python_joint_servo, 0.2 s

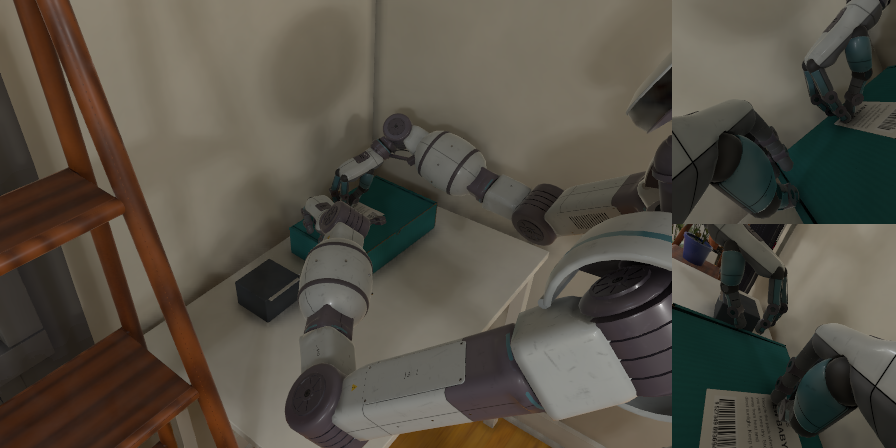R joints 64 21 -12 63 69 -78 -63, 881 -224 110, 12 22 -97, 42 87 26, 0, tips 17 51 150, 31 62 154, 5 63 155. L joints 68 23 -60 92 12 -50 47, 842 -70 120, 37 -16 -92, -86 32 -40, 19, tips 22 -37 154, 29 -76 155, 6 -76 154. Torso joints 497. Base. Camera 7 775 999, 55 -60 -58, -74 -67 -1
right.servo_j([1.119, 0.359, -0.206, 1.094, 1.208, -1.369, -1.093])
right.gripper.move(0.000)
right.move_thumb(0.017, 0.051, 0.150)
right.move_index(0.031, 0.062, 0.154)
right.move_middle(0.005, 0.063, 0.155)
left.servo_j([1.184, 0.400, -1.054, 1.606, 0.205, -0.877, 0.829])
left.gripper.move(0.019)
left.move_thumb(0.022, -0.037, 0.154)
left.move_index(0.029, -0.076, 0.155)
left.move_middle(0.006, -0.076, 0.154)
torso.move(0.497)
base.move(0.000, 0.000, 0.000)

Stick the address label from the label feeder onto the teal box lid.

right.servo_j([1.105, 0.363, -0.202, 1.113, 1.212, -1.373, -1.085])
right.move_thumb(0.020, 0.052, 0.150)
right.move_index(0.031, 0.060, 0.154)
right.move_middle(0.006, 0.061, 0.154)
left.servo_j([1.182, 0.399, -1.056, 1.599, 0.203, -0.873, 0.827])
left.gripper.move(0.033)
left.move_thumb(0.021, -0.023, 0.156)
